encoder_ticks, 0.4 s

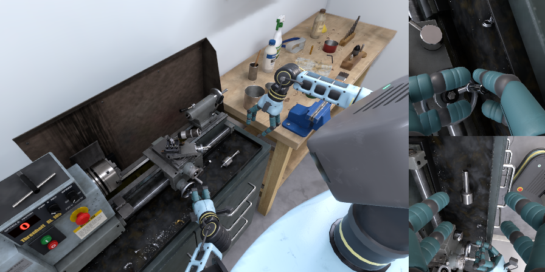R joints 68 51 -70 81 -91 80 4, 554 -252 191, 7 29 -96, -91 -36 -17, 56, tips 19 -36 131, 19 36 131, -19 36 131, -19 -36 131. L joints -5 20 -48 106 -42 -49 58, 453 56 50, 86 -11 -50, -48 19 -86, 0, tips 2 3 134, 19 -13 106, -19 -13 105, -19 13 106. Torso joints 866. Camera 35 206 857, 62 -27 -73, -43 -90 -3
2824,2624,1254,2971,1013,2954,2092,56,19,-36,131,19,36,131,-19,36,131,-19,-36,131,1986,2281,1501,3255,1568,1495,2703,0,2,3,134,19,-13,106,-19,-13,105,-19,13,106,866

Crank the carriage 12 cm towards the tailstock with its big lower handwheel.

2824,2624,1254,2971,1013,2953,2092,56,19,-36,131,19,36,131,-19,36,131,-19,-37,131,1951,2355,1528,3371,1620,1465,2668,0,1,-2,131,19,-14,106,-19,-13,105,-19,12,105,867
